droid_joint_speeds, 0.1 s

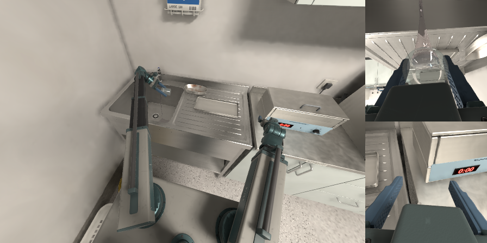R joints 18 5 5 0 -30 0, 637 -360 162, 82 -27 -50, -31 -95 0, 80. L joints 27 196 206 46 -107 74, 780 358 123, 6 -75 -66, 100 7 1, 57. Torso joints 687. Camera 36 21 738, 61 17 -77, 26 -97 0

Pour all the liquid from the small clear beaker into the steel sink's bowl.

[0.00, 0.000, 0.000, 0.00, 0.00, 0.00, 0.00, 0.16, -0.007, -0.008, 0.82, 0.01, 0.44, 0.34, 0.000]
